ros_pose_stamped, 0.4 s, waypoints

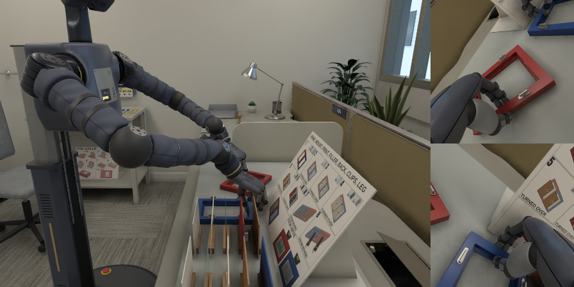R 612 -95 53, 0 0 -100, 100 4 0, 12, tips 15 34 124, 23 60 125, 7 60 125, -10 41 57, -21 41 52. L 543 163 53, 1 0 -100, -89 46 -1, 14, tips 16 -34 124, 22 -62 125, 4 -64 126, -10 -41 57, -22 -41 51. Base. Camera 600 -990 541, -11 95 -29, 99 11 -1
right_pose: {position: {x: 0.6117, y: -0.0952, z: 0.0526}, orientation: {x: -0.691, y: -0.723, z: -0.001, w: 0.000}}
right_gripper: {position: 0.0115}
right_thumb: {thumb_x: 0.0147, thumb_y: 0.0335, thumb_z: 0.1238}
right_index: {index_x: 0.0232, index_y: 0.0597, index_z: 0.1254}
right_middle: {middle_x: 0.0066, middle_y: 0.0604, middle_z: 0.1249}
right_ring: {ring_x: -0.0100, ring_y: 0.0413, ring_z: 0.0566}
right_little: {little_x: -0.0214, little_y: 0.0406, little_z: 0.0515}
left_pose: {position: {x: 0.5432, y: 0.1630, z: 0.0527}, orientation: {x: -0.522, y: 0.853, z: -0.004, w: 0.005}}
left_gripper: {position: 0.0137}
left_thumb: {thumb_x: 0.0158, thumb_y: -0.0342, thumb_z: 0.1236}
left_index: {index_x: 0.0224, index_y: -0.0620, index_z: 0.1255}
left_middle: {middle_x: 0.0043, middle_y: -0.0638, middle_z: 0.1256}
left_ring: {ring_x: -0.0101, ring_y: -0.0413, ring_z: 0.0566}
left_little: {little_x: -0.0215, little_y: -0.0413, little_z: 0.0512}
base: {forward: 0.0000, left: 0.0000, turn_left: 0.000}

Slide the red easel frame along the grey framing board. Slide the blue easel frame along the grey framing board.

right_pose: {position: {x: 0.6084, y: -0.0893, z: 0.0522}, orientation: {x: -0.691, y: -0.723, z: -0.001, w: 0.000}}
right_gripper: {position: 0.0000}
right_thumb: {thumb_x: 0.0186, thumb_y: 0.0582, thumb_z: 0.1138}
right_index: {index_x: 0.0215, index_y: 0.0475, index_z: 0.1202}
right_middle: {middle_x: 0.0052, middle_y: 0.0482, middle_z: 0.1197}
right_ring: {ring_x: -0.0100, ring_y: 0.0433, ring_z: 0.0556}
right_little: {little_x: -0.0214, little_y: 0.0416, little_z: 0.0505}
left_pose: {position: {x: 0.5235, y: 0.2010, z: 0.0520}, orientation: {x: -0.389, y: 0.921, z: 0.000, w: 0.001}}
left_gripper: {position: 0.0000}
left_thumb: {thumb_x: 0.0179, thumb_y: -0.0632, thumb_z: 0.1106}
left_index: {index_x: 0.0206, index_y: -0.0453, index_z: 0.1191}
left_middle: {middle_x: 0.0049, middle_y: -0.0459, middle_z: 0.1166}
left_ring: {ring_x: -0.0107, ring_y: -0.0429, ring_z: 0.0559}
left_little: {little_x: -0.0214, little_y: -0.0419, little_z: 0.0505}
